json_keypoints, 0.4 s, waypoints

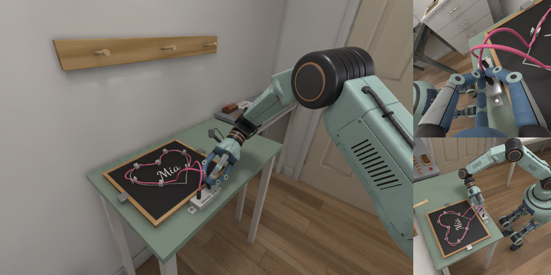R 465 -58 849, -5 86 -51, 52 -41 -75, 3, tips 0 -4 147, 11 9 146, -9 4 145. Base. Camera 171 307 1271, 56 -66 -50, -75 -66 3
{"arm": {"points": [471.0, -161.6, 910.2, 458.7, -53.8, 857.7, 470.7, -63.1, 840.7], "thumb": [0.0, -4.2, 146.6], "index": [11.4, 8.9, 145.9], "middle": [-8.8, 3.8, 144.5]}, "base": [0.0, 0.0, 0.000]}

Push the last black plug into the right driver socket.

{"arm": {"points": [470.3, -165.6, 907.5, 458.7, -58.3, 854.0, 469.2, -66.5, 839.1], "thumb": [0.0, 5.4, 141.5], "index": [0.6, 0.3, 139.4], "middle": [-0.2, 0.2, 139.9]}, "base": [0.1, -0.2, 0.000]}
